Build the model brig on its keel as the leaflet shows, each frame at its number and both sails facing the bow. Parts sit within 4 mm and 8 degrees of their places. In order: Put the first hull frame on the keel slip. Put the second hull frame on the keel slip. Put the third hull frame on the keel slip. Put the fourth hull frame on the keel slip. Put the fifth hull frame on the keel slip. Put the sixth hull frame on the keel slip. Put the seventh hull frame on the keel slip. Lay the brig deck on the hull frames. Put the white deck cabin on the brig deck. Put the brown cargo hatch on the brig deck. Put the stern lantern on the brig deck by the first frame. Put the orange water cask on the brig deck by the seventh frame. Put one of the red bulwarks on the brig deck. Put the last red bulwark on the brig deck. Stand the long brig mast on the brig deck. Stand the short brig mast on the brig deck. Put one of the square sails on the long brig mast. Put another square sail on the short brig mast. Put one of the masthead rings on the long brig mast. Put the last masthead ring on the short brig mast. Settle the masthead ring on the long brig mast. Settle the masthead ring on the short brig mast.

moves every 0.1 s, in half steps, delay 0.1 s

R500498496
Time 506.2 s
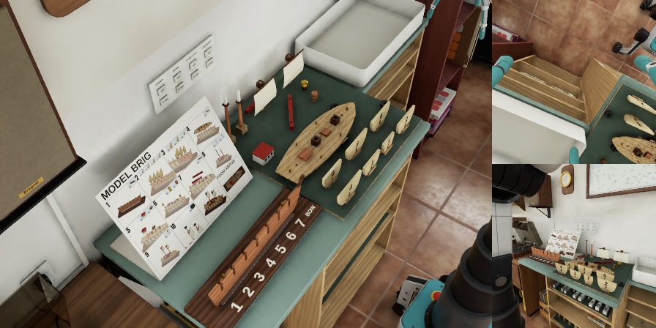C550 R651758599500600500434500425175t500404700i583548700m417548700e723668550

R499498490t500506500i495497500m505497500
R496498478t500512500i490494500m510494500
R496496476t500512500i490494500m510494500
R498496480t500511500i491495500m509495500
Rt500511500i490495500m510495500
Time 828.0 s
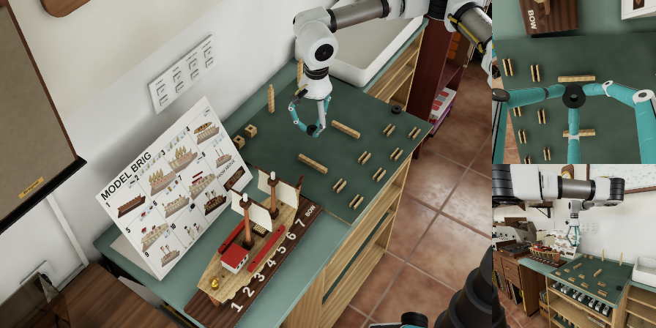C550 R530777506499600501470499595026t500481698i517510699m483510699e611700542

R445430384
R447428386
R445424388
R445424390
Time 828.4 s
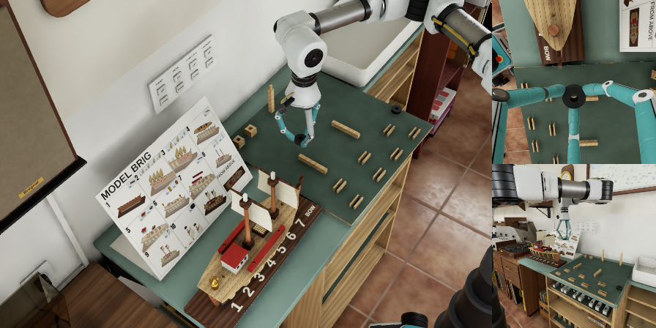C550 R521766488499600501470499595026t500481698i517510699m483510699e596696536

R441426390e410460439
R437430389502500502500e408462431
R435436387e409462423
R433442385e410468415
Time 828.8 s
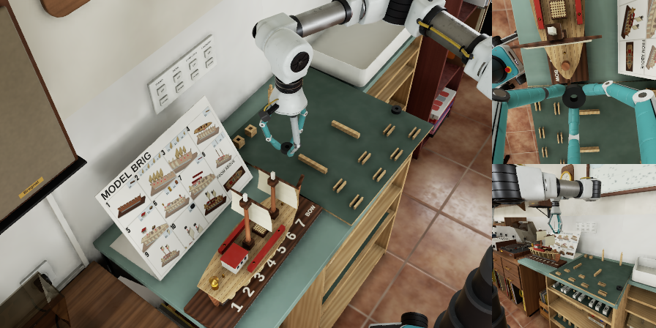C550 R511754470499600501470499595026t500481698i517510699m483510699e580690526

R433448383
R433452381
R437456383
R441460390t500513497
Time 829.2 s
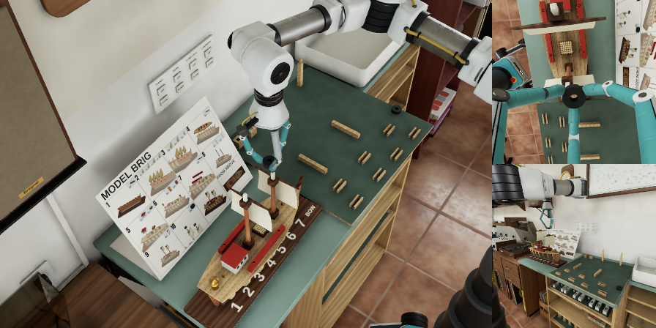C550 R498745449498600501470498595026t500481698i517510699m483510699e562684506

R451468405
R461476426
R478484454i481489493m519490493
R490490477t500512497i482490493m518490493
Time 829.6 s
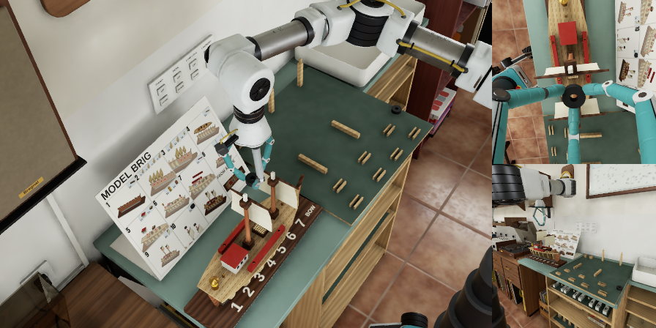C550 R490740434498600501470498595026t500480699i517509698m484509699e554681493

Rt500511497i483490494m517491494
Rt500510497i484491494m516491494
Ri485491494m515492494
hold
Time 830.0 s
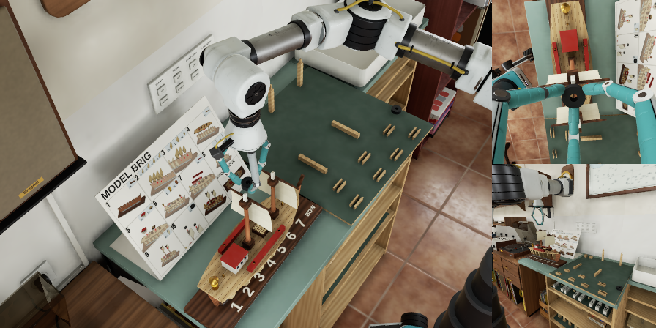C550 R489739433498600501470498595026t500480699i517509698m483509699e554681493

Ri485491495
hold
R504500498t500511497i484491494m516491494
hold
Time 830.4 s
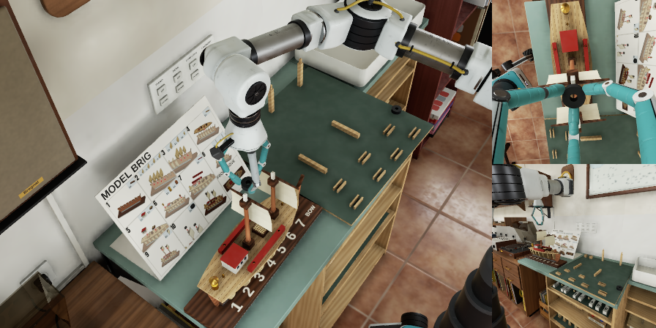C550 R489739433498600501470498595026t500480699i517509699m484509699e554681493

hold
R502498498
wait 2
R495500491498500500500
R489502485496498500500
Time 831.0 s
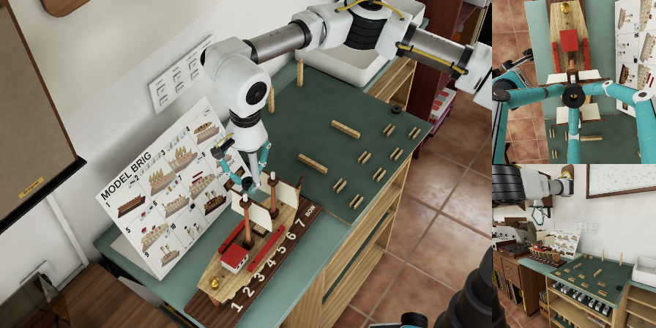C550 R489740433498600501470498595026t500480699i517509699m484509699e554681493

R488504483
R490504483496498500500
R495506487t500510497m515492494
R499510492
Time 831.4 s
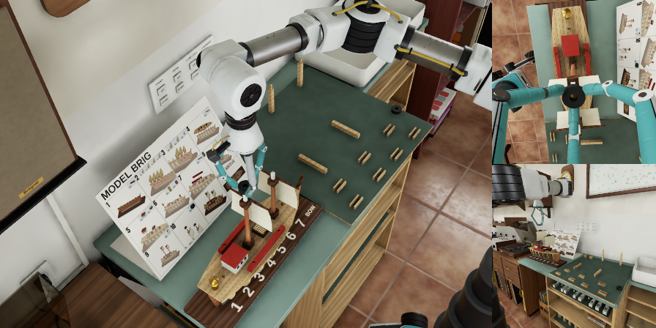C550 R487741431498600499469500595026t500480699i517509699m484509699e553682492

R500512496
R500512496
R502510496t500512497i483490494m516491494
R502510496
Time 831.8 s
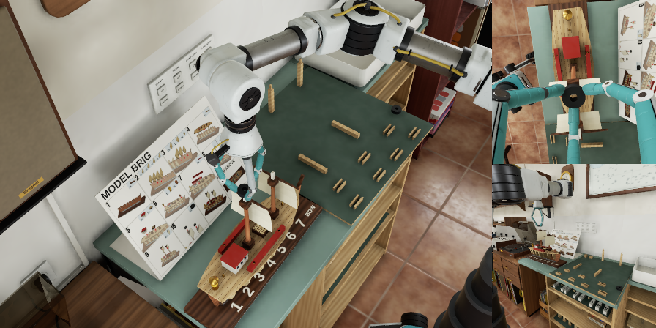C550 R487743430498600498469501595026t500480699i517509698m483509698e553683491

R501510494
R497512490
R493514485
R492516483t500511497i484491494m515491495
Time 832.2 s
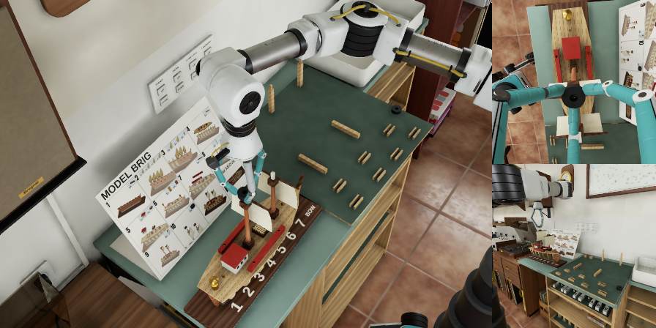C550 R487745430498600498469501595026t500480699i517509699m483509698e552684491

R493516487
R499514492
R502512498t500510497i485491495m515492495
R506508503
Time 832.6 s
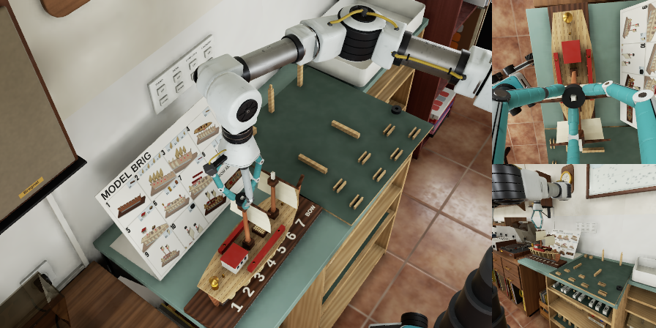C550 R485748428498600499469501595026t500480699i517510698m483509699e551686489

R508506505
R508504505
R508502503
R506502501
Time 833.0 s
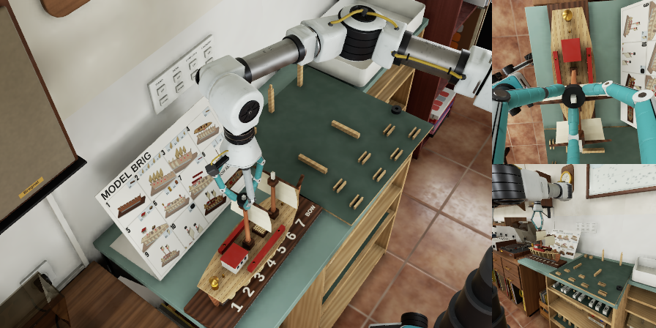C550 R486749429498600498469501595026t500480699i517509699m483509699e552687491

R504500500
hold
hold
hold
Rt500507498i490493496m511495496
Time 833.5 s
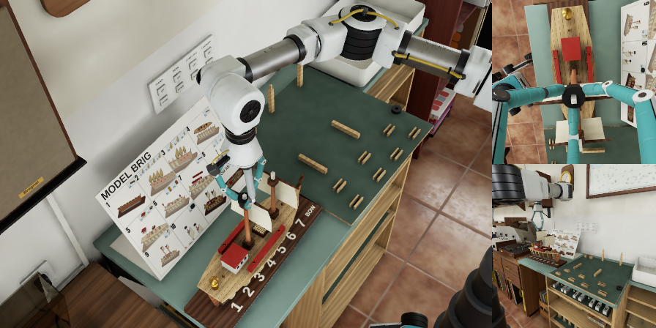C550 R486749430498600498469501595026t500480699i517509699m483509699e552687492

Rt500502499i496498499m504498499
Rt500499500i500501500m499500500
R502496496t500499500i501501500m499501500
Rt500499500i501501500m499501500
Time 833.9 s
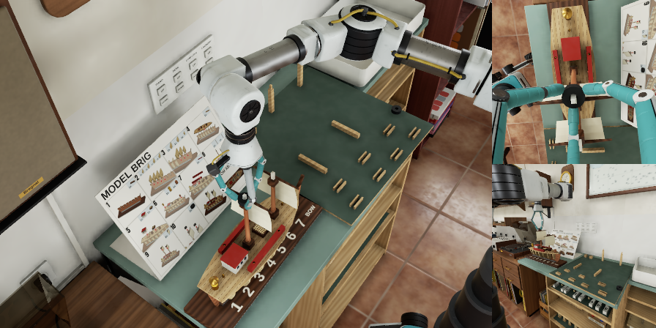C550 R486749430498600498469501595029t500478699i518510699m482510699e552687492

Rt500498500i502501500m498501500
Rt500496500i503501500m497501500
Rt500497500i503502500m497502500
Rt500498500i503502500
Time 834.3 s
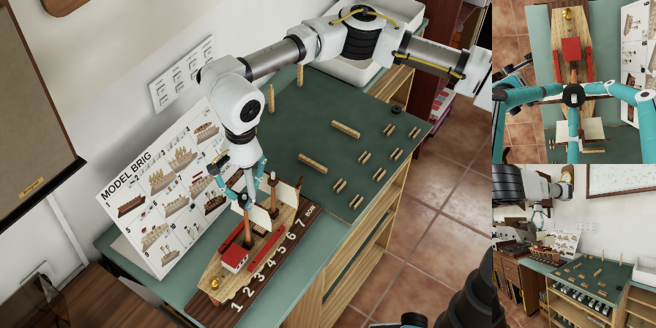C550 R487749430498600498469501595034t500476699i520511699m480511699e552687491

Rm498502500
Rt500499500
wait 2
R502478496
R502458498
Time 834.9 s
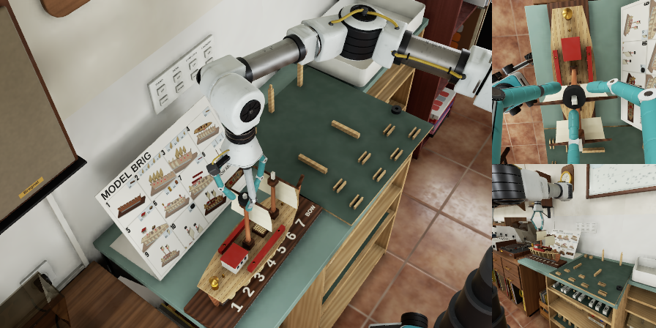C550 R487749430498600498469501595041t500473699i523513699m477513699e552687491

R502450498
R504458500t500497500i503501500m498502500
R513472511
R526480527
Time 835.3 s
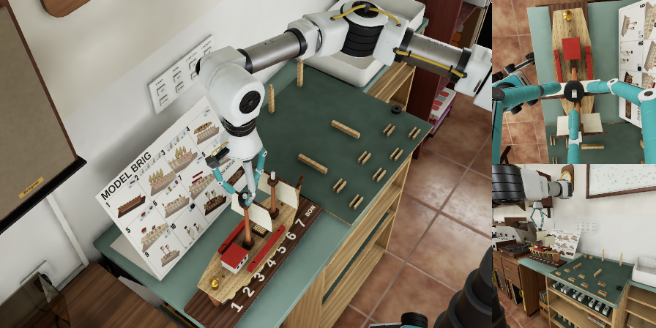C550 R487743430498600498469501595042t500472699i523514699m476514699e552684491

R545492551
R565504571
R580520590
R587534599e578518608
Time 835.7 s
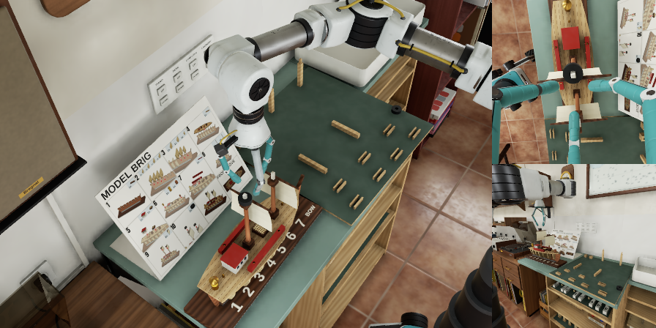C550 R492741437498600499469501595046t500470699i526514699m475515699e557683499

R588544603e586524607
R590550601
R591552599
R591556599
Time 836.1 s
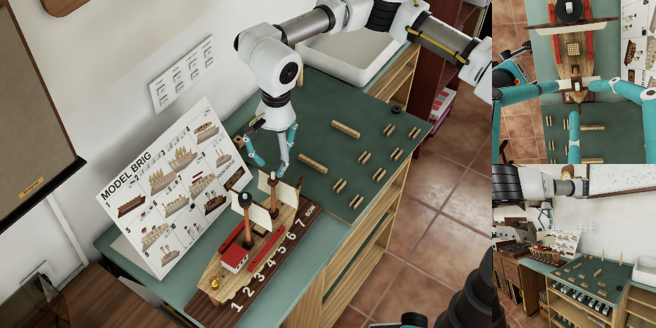C550 R508749456497600498469501595046t500470699i526514699m475515699e574688521

R591558599502500496500
R591560597
R591560595
R589560595
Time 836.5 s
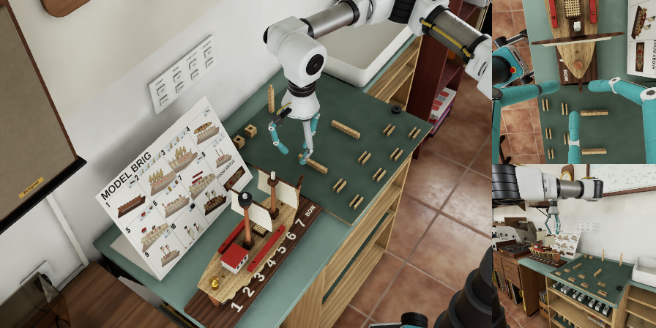C550 R522759473499600499469501595046t500470699i526514699m475515699e591694534

R591558595
R591558595e632522549
R591558595
R591558595
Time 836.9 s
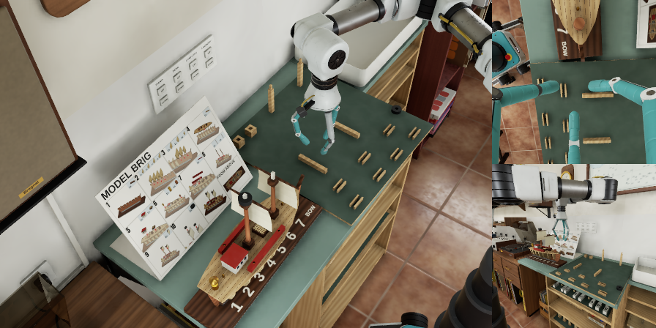C550 R535768487499600499469501595046t500470699i526514699m475515699e607698541

R591560595
R591558597
R591556597502502498500
R591556597
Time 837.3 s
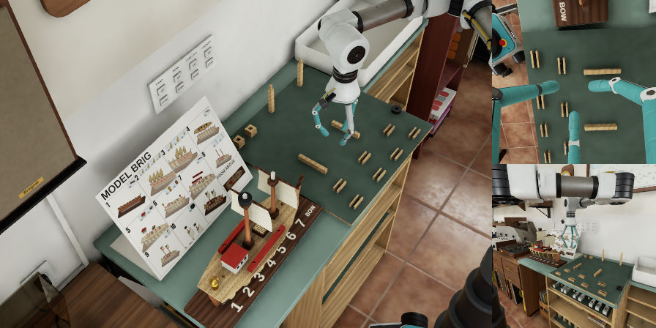C550 R550778503499600499469501595046t500470699i526514699m475515699e628701545

R591556597
R591556599
R590554601
R590554601
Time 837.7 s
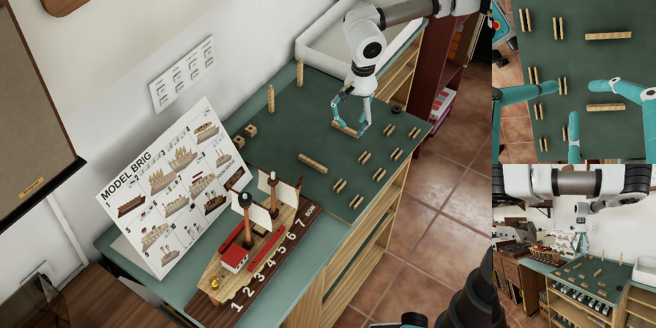C550 R564787520500600499470500595046t500470699i526514699m475515699e648701545

R588554601e594494481
R589554599e584494480
R588554601e574496479
R588554601e564494478
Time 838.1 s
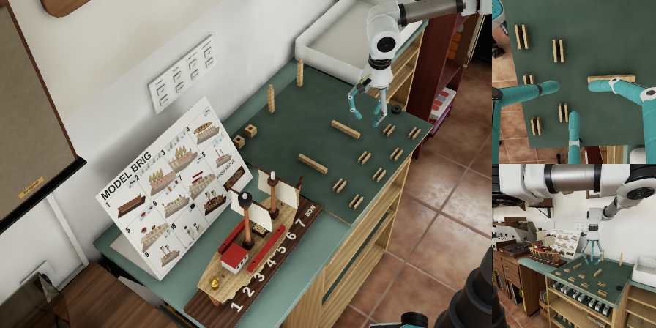C550 R578797537500600499470501595046t500470699i526514699m475515699e664700542

R588556601e554496481
R589556599e544496482
R587554597e531498487
R582550590502500498500e523498490
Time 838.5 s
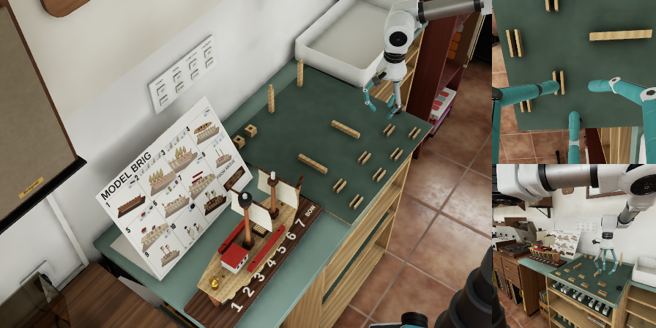C550 R592806554500600499470501595046t500470699i526514699m475515699e674699539

R571542577e517502494
R554532560e508504497
R533518535e504504498
R517506516e498498500
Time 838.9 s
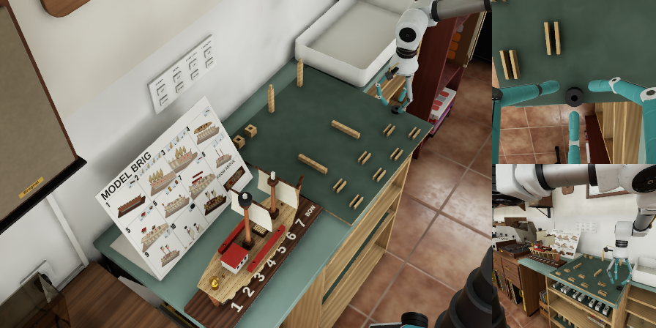C550 R605814567501600500470501595046t500470699i526514699m475515699e678699537

Re498500502
hold
hold
hold
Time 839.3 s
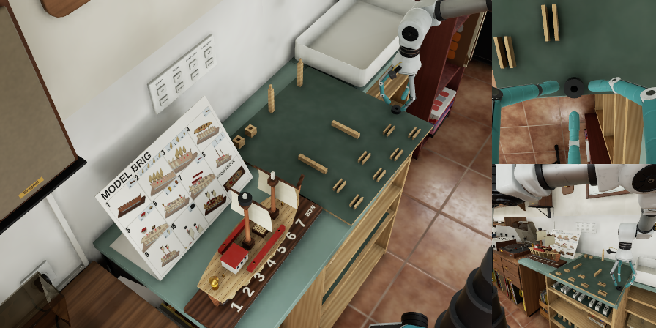C550 R607815570501600500470500595046t500470699i526514699m475515699e678699537

R499506494
R497516494500500502500
R497526494
R498530496
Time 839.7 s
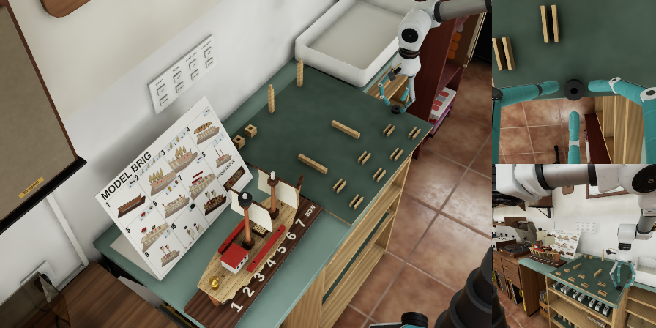C550 R606818569500600500470500595046t500470699i526514699m475515699e677700537

R500528496
R500522496
hold
hold
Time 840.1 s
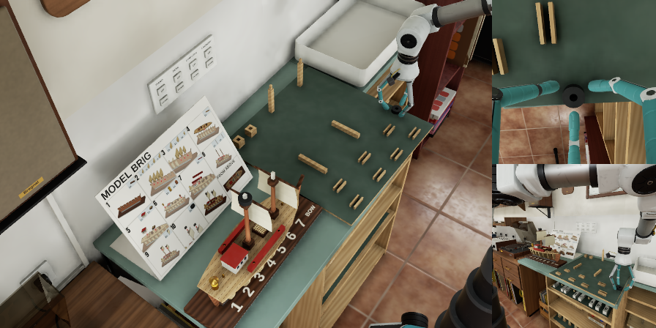C550 R606822569500600500470500595046t500470699i526514699m475515699e675700538

hold
Rt500502500i498499500m502499500
Rt500507500i493497500m506496500
Rt500502500i497499500m503498500
Rt500511497i486492496m514491496
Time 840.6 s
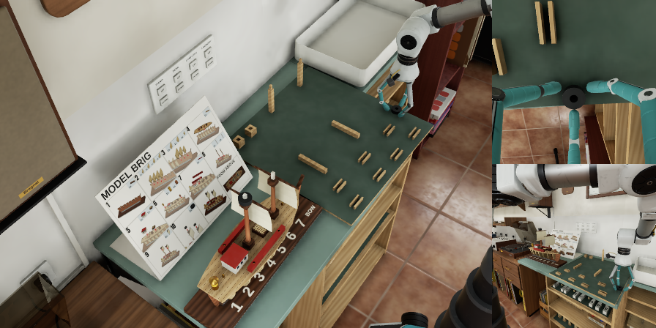C550 R606822569500600500470500595036t500475699i521512699m479512699e675700538

Rt500503500i498499500m502499500
Rt500502501i499499501m501499501
Rt500506499i491495498m509495498
Rt500517494i477486491m523486491
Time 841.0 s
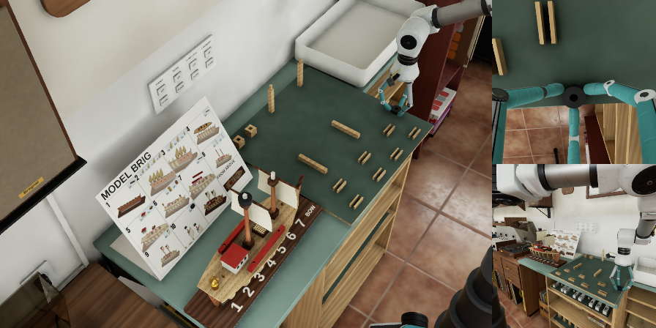C550 R606822569500600500470500595030t500478699i518511699m482511699e675700538

Rt500524490i469482485m531482485
R500494496t500521492i472484487m528484487
R500488496t500518493i473485488m526484488
R500480496t500519493i472484487m527483487
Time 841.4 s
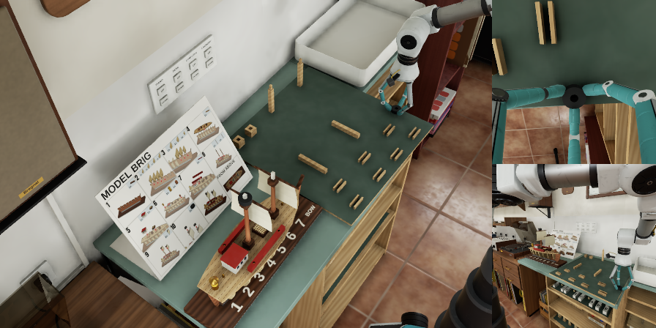C550 R606822569500600500470500595025t500481697i516510698m484510698e675700538

R502472498i471483487m528483487
R502470498t500522493i469482486m530482486
R500468498i468482485m531481485
Rt500522492
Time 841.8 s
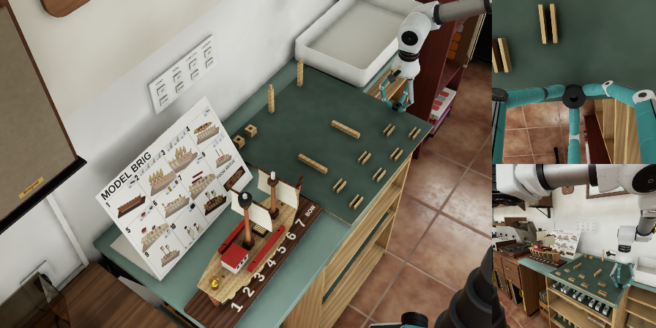C550 R606818569500600500470500595025t500481697i516510698m484510698e677699538

R500486496
hold
hold
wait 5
R484486478
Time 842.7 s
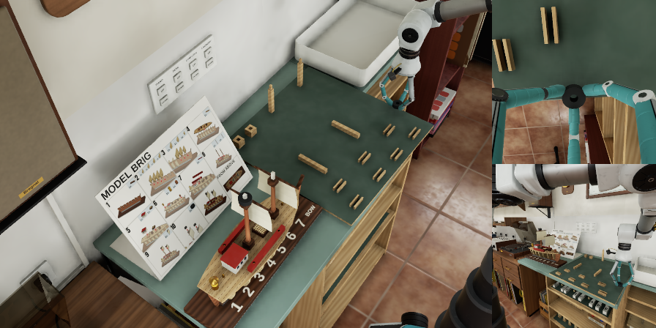C550 R606816569500600500470500595025t500481697i516510698m484509698e678699537

R466476456
R445462430
R430454413e479506510
R419446402e469510513
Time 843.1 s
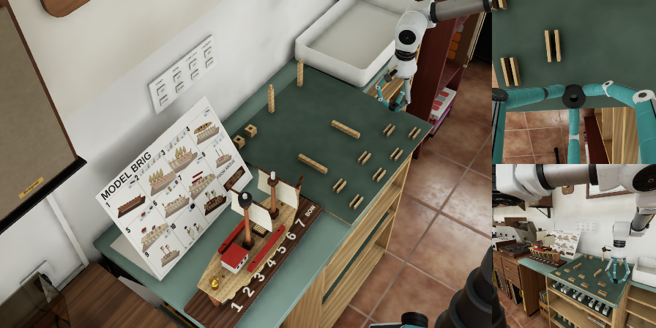C550 R600813563500600500470500595025t500481697i516510698m484509698e677699537

R414442397
R412438395
R412438397
R412436399500500500500t500521493
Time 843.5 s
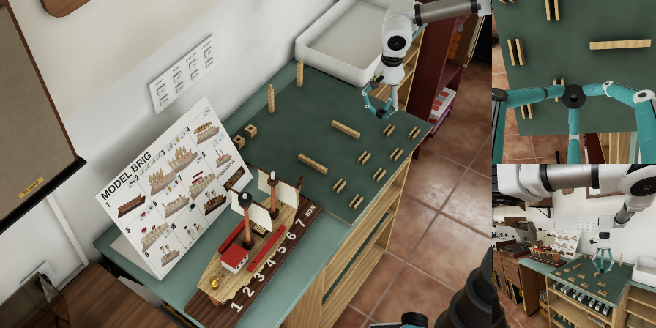C550 R587804546500600500470500595025t500481697i516510698m484509698e672700540

R409434401
R409432401502500502500
R409432401
R411434401
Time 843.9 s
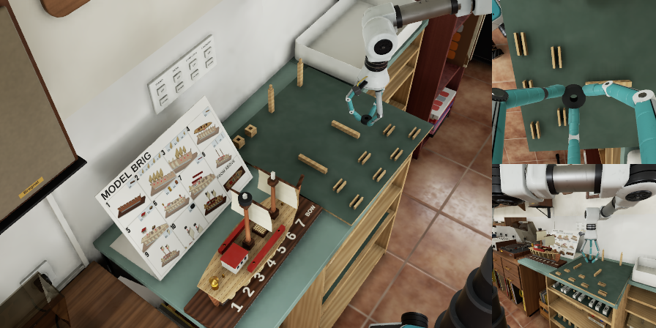C550 R572793530499600501470499595025t500481697i516510698m484509698e660701543

R411434401
R409436401
R410436399e379492504
R412440397
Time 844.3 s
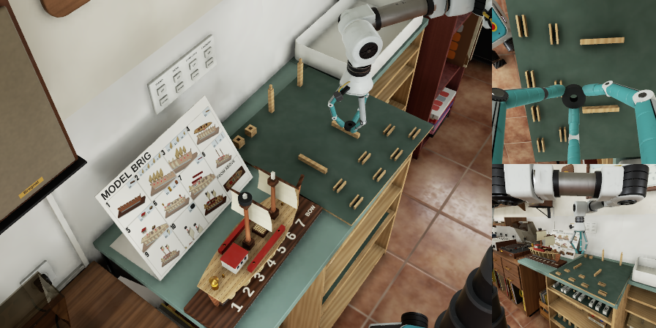C550 R557783515499600501470498595025t500481697i516510698m484509698e642702546

R412440395502500502500
R414440395
R414438395
R414434397
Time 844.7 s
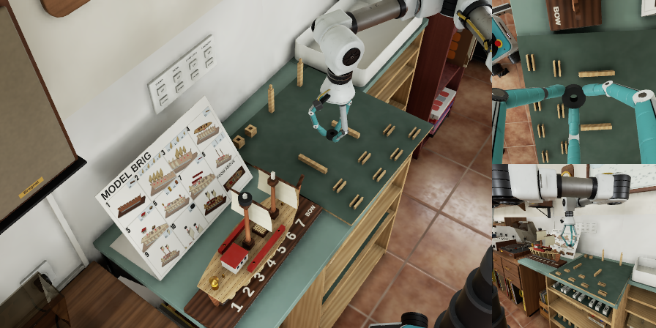C550 R542774498498600502470498595025t500481697i516510698m484509698e621700544

R414434397
R414434397e378470450
R414436397t500520494
R414436397502500502500
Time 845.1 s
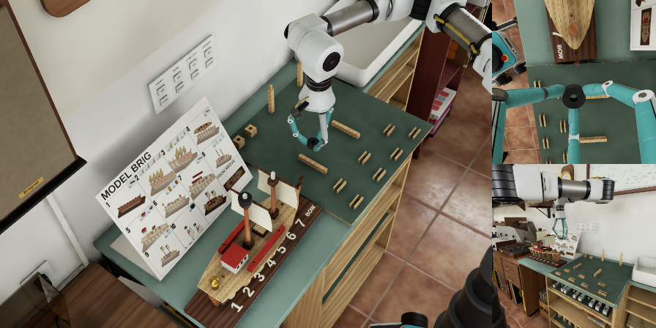C550 R526762480498600502470498595025t500480697i516509698m484509698e594695535

R414438397
R415440399
R421446404i470483486m530483486
R434454417
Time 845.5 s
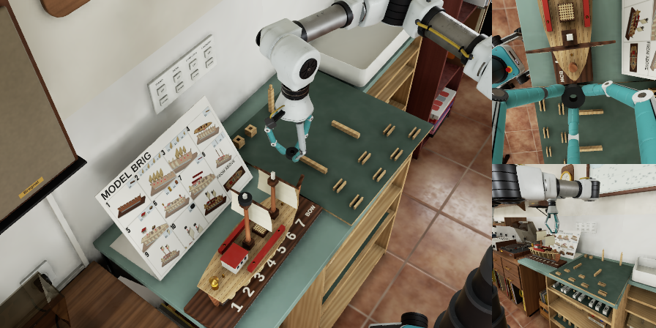C550 R513754466498600503470497595025t500480698i516509698m484509698e580691526

R450464435t500519494i471483486
R472476459
Rm529484486
hold
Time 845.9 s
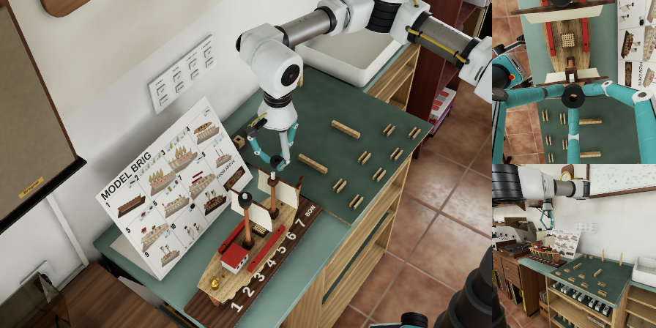C550 R505749455498600503470497595025t500480698i516509698m484509698e569688516

R500498498
Rt500520494i470483486m529483486
hold
R499500494t500521494i469483485m530482486
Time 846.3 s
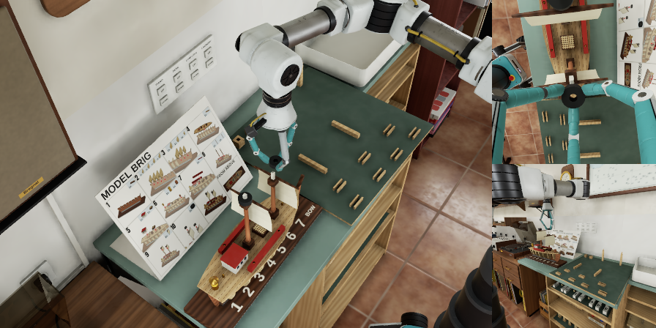C550 R505748455497600503470497595025t500480698i516508698m484509698e569688515

R495502489498498500500
R491506485496498500500i470484485m529483486
R489508485494498499500t500521493i471485486
R493508487t500520493i471485487m528484487
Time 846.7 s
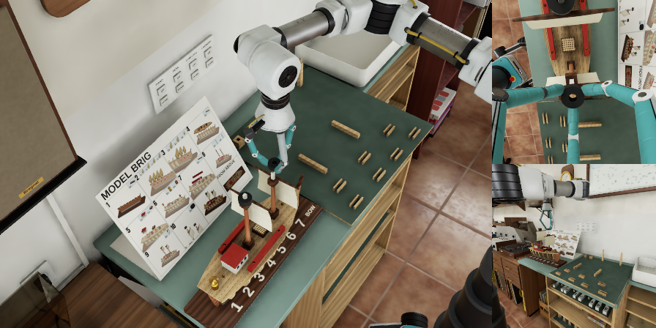C550 R504749454498600501469498595025t500479698i516508698m484508698e568688515

R497510492
R501510494
R502512496
R502510496t500521493i471484486m530484486
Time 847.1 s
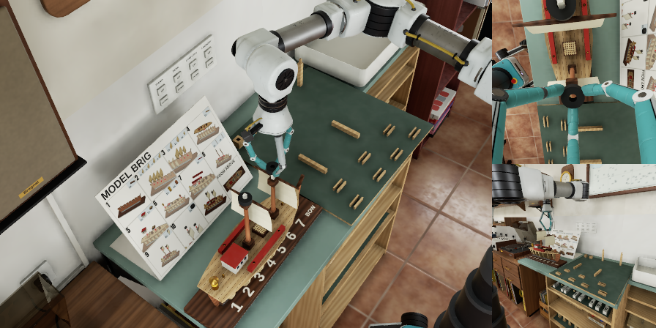C550 R503751453498600500469500595025t500479698i516509698m484508698e567690514

R502510496
R501510494
R499512492
R495514487
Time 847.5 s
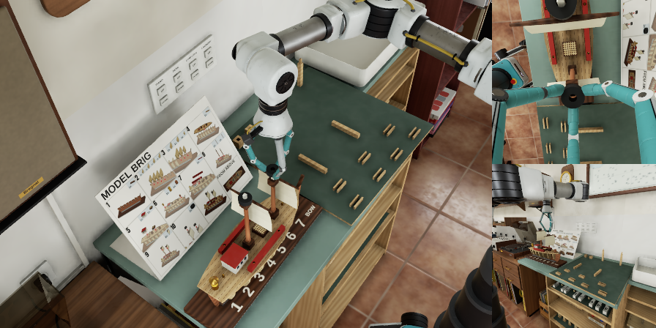C550 R503753453498600500469500595025t500479698i516508698m484508698e567690514

R495514487
R495514487
R499514492
R500514496
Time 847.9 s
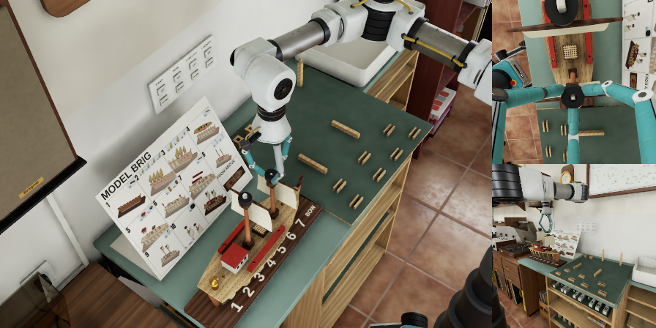C550 R502756451498600500469500595025t500479698i516508698m484508698e566692513

R504510500
R506508503e509498509
R506504503e511498511
R506502503
